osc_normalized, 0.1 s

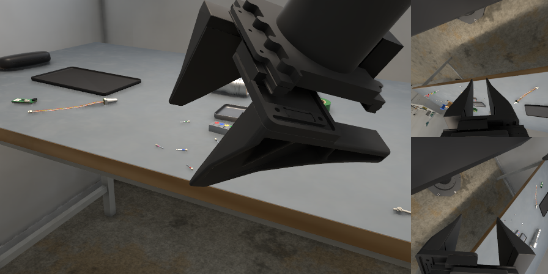R 292 -96 981, -2 51 -86, 54 73 42, 75. L 277 327 939, 28 -34 -90, 19 94 -29, 28. Camera 101 -252 1085, 73 55 -40, 61 -79 3

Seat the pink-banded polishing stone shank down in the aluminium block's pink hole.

[0.167, 0.015, -0.022, 0.028, -0.162, 0.137, -1.00, 0.129, -0.065, -0.019, -0.007, -0.053, -0.193, 0.58]
